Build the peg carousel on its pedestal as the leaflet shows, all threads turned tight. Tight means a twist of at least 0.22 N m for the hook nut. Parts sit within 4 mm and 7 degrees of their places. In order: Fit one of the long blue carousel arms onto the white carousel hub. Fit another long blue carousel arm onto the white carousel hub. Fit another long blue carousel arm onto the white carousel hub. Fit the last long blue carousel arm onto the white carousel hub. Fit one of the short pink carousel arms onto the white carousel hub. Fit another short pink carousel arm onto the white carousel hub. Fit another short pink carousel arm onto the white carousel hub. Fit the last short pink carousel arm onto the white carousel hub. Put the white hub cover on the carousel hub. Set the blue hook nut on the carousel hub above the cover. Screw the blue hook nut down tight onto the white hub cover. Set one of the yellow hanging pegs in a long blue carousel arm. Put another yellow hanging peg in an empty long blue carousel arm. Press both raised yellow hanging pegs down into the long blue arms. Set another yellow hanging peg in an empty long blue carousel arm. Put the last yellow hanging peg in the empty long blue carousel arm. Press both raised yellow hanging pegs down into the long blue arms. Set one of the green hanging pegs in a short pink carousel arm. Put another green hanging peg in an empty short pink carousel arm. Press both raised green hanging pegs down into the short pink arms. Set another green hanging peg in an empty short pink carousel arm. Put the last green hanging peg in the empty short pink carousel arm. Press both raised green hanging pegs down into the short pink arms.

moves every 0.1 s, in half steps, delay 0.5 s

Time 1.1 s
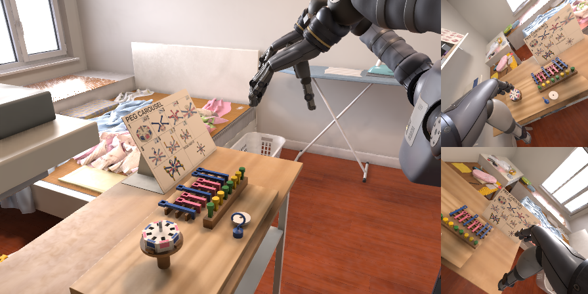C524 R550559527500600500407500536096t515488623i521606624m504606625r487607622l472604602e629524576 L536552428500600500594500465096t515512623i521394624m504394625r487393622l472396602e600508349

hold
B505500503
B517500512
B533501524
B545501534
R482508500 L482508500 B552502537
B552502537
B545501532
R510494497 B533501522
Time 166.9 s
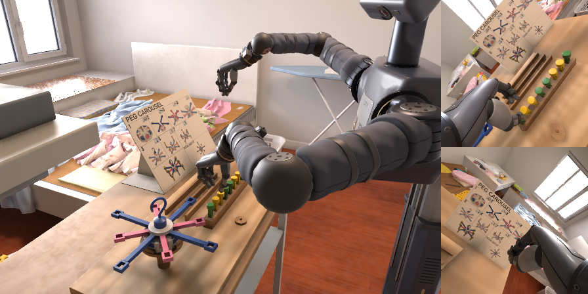C524 R507584563487599504407486535000t514539623i522548625m504550625r488551622l472553609e602546599 L499628466500600500570500428030t515475624i524430625m506430625r490460566l479461560e526568369

L500514498
L500530498
L500536500
L500534500
L502524500
L502512500
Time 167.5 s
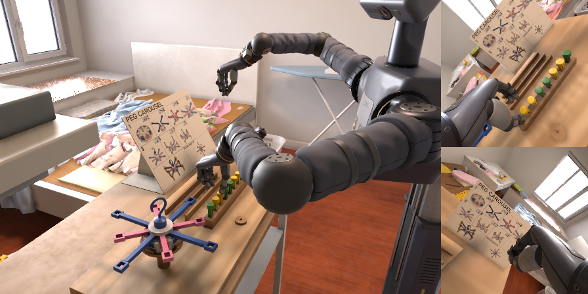C524 R507584563487599504407486535000t514539623i522548625m504550625r488551622l472553609e602546599 L499630466500600500570500428032t515477625i524429625m506430625r491460566l479461560e526568369

L500504500
hold
hold
Lt500495500i500503500m500504500
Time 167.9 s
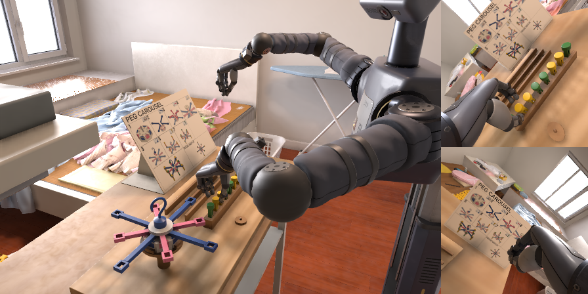C524 R507584563487599504407486535000t514539623i522548625m504550625r488551622l472553609e602546599 L499636466500600500570500428032t515477625i524429625m506430625r491460566l479461560e527572369

Lt500494500i500504500m500505500
Li500504500m500505500
Lt500495500i500504500m500505500
Lt500496500i500504500m500505500
Lt500496500i500504500m500505500
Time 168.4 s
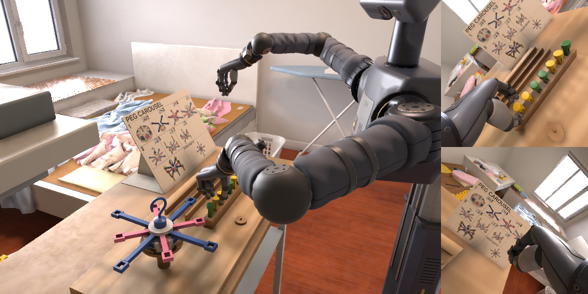C524 R507584563487599504407486535000t514539623i522548625m504550625r488551622l472553609e602546599 L499636466500600500570500428030t515476625i524430625m506430625r491460566l479461560e527573369

Ri500503500 Lt500500499i500504501m500501500
Li500504500
Li500506500
Lt500495499i500502499m500503499r500500499l500500499
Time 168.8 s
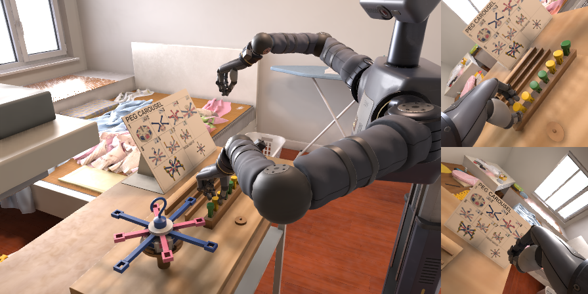C524 R507584563487599504407486535000t514539623i522548625m504550625r488551622l472553609e602546599 L499636466500600500570500428018t515469625i524436625m506437626r491460566l479461560e527573369

Lt501490498i499503499m500505498r500500498l500500498
Lt501486497i499503498m500506498r500500497l501500497
L500498500t501490498m500505498r500500497
L500490500r499500497l501500497
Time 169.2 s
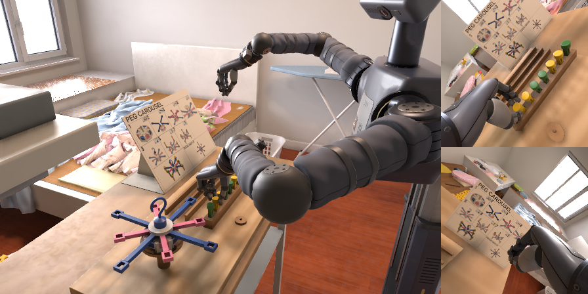C524 R507584563487599504407486535000t514539623i521548625m504550625r488551622l472553609e602546599 L499636466500600500570500428017t515471624i524440626m506438626r491460566l479461560e527573369

L500478500t501492498i499505499r499500497
L502464500r500500497l500500498
L500450500r500500497l500500498
L498432498e500460496
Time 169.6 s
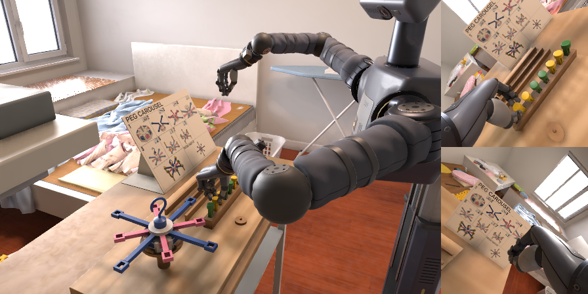C524 R507584563487599504407486535000t514539623i521548625m504550625r488551622l472553609e602546599 L499636466500600500570500428014t515468624i524439625m506439626r491460563l479461557e527573369

L493416493r500499497l500499498e501450492
Re500502500 L481406480498500500500e508448485
L467406466496502499500e514452480
L450418452496504497500r500499499l500499498e519464471
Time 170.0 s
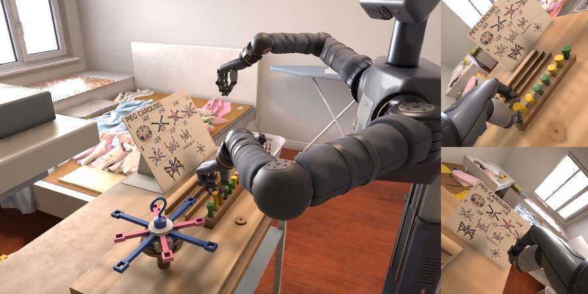C524 R507584563487599504407486535000t514539623i521548625m504550625r488551622l472553609e602546599 L499629466500600500570500428014t515468624i524439626m506439626r490460560l479461555e527569369

L438442441496504497500e519478473
L440476443496504499500e515494478
L454504455496502499500t500490497i499505498m500506498r499499499l500499500e510504485
L475520477t500489497i499506498l500499500e505506491
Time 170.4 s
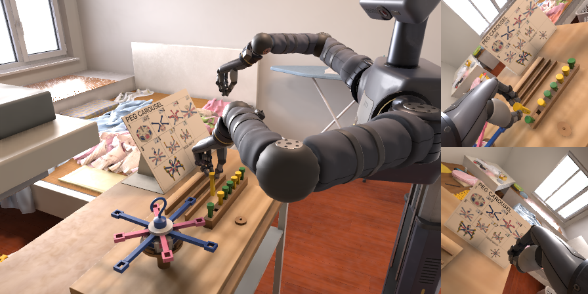C524 R507584563487599504407486535000t514539623i521548625m504550625r488551622l472553609e602547599 L495609462500600498569499428014t516468624i524439626m506439626r490459557l479460553e528558365

L493522495t500490497i499505498r499499499
Ri501502500 L500512500t500491498i499504499m500505498
hold
hold
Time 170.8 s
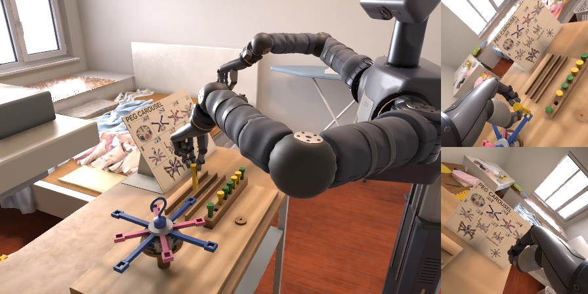C524 R507584563487599504407486535000t514539623i521548625m504550625r488551622l472553609e602547599 L483602450502600496567496426014t515468624i524439626m506439625r490458557l478459551e532556361

hold
hold
L500508500498504502500
L498516498
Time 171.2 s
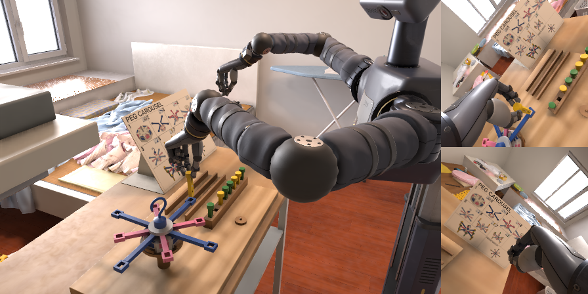C524 R507584563487599504407486535000t514539623i522548625m504550625r488551622l472553609e602546599 L482605449502600495567495426014t515469624i524439626m507439626r489457556l478458551e532557360

L498516500498502502500
L498512500
L502508498504500501500
L503508494508500503500
L503506492508500503500
